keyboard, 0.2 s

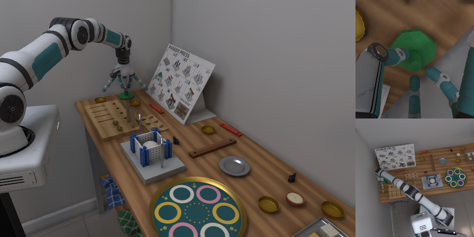R -265 540 1289, -3 99 14, -18 -14 97, 37, tips 0 -27 147, 111 -36 131, 16 22 147, -16 21 147, -110 -35 132. Base. Camera 1416, 2 49 87, 100 -3 0

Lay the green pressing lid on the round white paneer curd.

> f6 w1 x11 thumb 0 4 0 middle -2 -3 0 ring 2 -3 0
